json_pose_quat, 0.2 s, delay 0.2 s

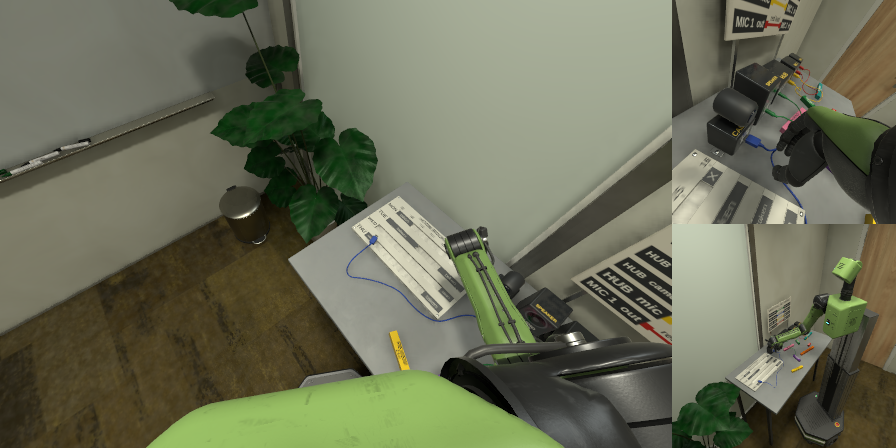R 308 -426 89, 8 -10 -99, -86 -51 -2, 22, tips 15 29 124, 23 65 125, 7 66 125, -10 40 66. Base. Head -9 57. Camera 119 -10 845, 53 -8 -84, -15 -99 0
{"arm": {"position": [0.308, -0.426, 0.089], "rotation": [0.023, 0.866, -0.496, 0.060], "gripper": 0.022, "thumb": [0.015, 0.029, 0.124], "index": [0.023, 0.065, 0.125], "middle": [0.007, 0.066, 0.125], "ring": [-0.010, 0.040, 0.066]}, "base": [0.000, 0.000, 0.000], "head": [-0.149, 1.000]}

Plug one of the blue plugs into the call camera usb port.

{"arm": {"position": [0.285, -0.449, 0.075], "rotation": [0.049, 0.856, -0.512, 0.056], "gripper": 0.023, "thumb": [0.015, 0.027, 0.124], "middle": [0.007, 0.065, 0.125], "ring": [-0.010, 0.041, 0.066]}, "head": [-0.148, 1.000]}
